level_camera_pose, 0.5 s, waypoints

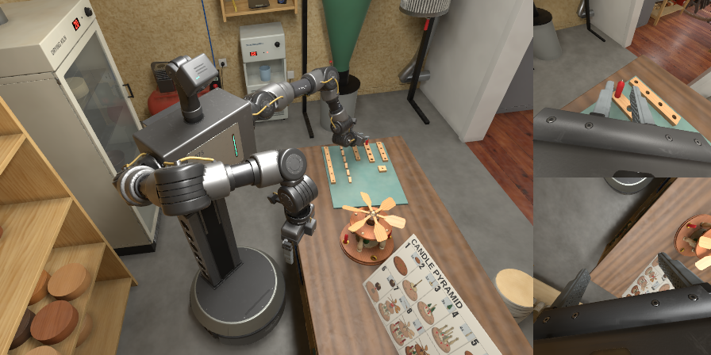R 28 798 531, 0 100 0, 48 0 87, 110. L 422 1121 1381, 67 45 59, 66 0 -75, 28. Base. Camera 1219, -6 71 71, 100 8 0
R507699383500600500548500587110 L606780595567545559566500425028 B500500500

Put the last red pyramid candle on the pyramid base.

L612789601
